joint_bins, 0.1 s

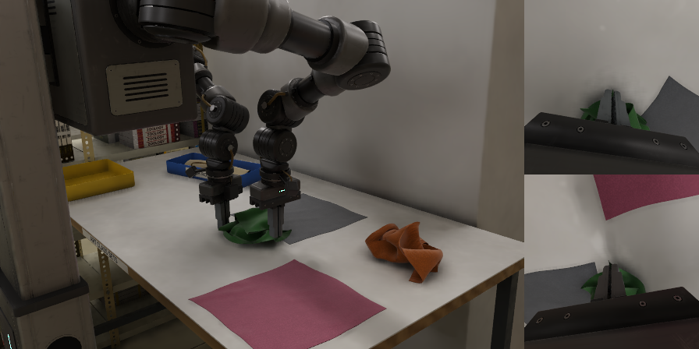R joints 77 1 -120 96 -59 -16 95, 397 -31 42, 0 3 -100, -100 3 0, 2. L joints 70 19 -117 106 -62 -28 98, 369 148 13, 0 0 -100, 97 23 0, 4. Torso joints 858. Base. Camera -288 -893 514, 58 76 -29, 79 -61 -4

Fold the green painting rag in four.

128 128 128 128 128 128 128 0 128 128 128 128 128 128 128 15 128 128 128 128
